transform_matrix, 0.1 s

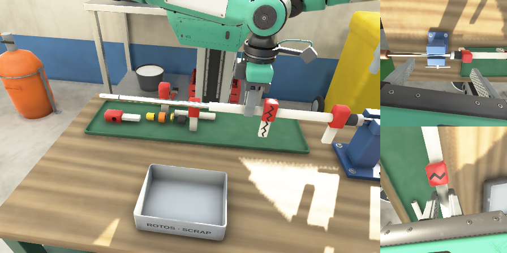R 532 197 136, 1 0 -100, 99 16 1, 20. L 507 474 264, 0 0 -100, 0 -100 0, 110. Camera 1035 193 454, -76 -21 -62, -29 96 3
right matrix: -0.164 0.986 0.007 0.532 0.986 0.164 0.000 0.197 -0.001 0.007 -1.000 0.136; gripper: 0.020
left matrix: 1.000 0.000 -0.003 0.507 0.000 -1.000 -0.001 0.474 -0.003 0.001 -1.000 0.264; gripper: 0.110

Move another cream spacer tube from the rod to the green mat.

right matrix: -0.164 0.986 0.007 0.535 0.986 0.164 0.000 0.178 -0.001 0.007 -1.000 0.136; gripper: 0.000
left matrix: 1.000 0.000 -0.002 0.507 0.000 -1.000 0.000 0.474 -0.002 0.000 -1.000 0.264
